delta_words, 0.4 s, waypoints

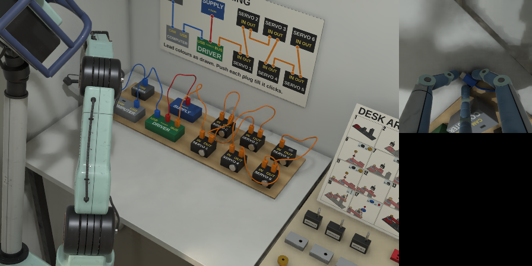R -283 1131 1444, -5 99 -12, 41 13 90, 30, tips 0 -23 146, 20 11 147, -20 11 147. Base. Camera 1152, 3 64 77, 100 -5 0

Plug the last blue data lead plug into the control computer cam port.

R down 1 close 14t500500500i490494499m510494499
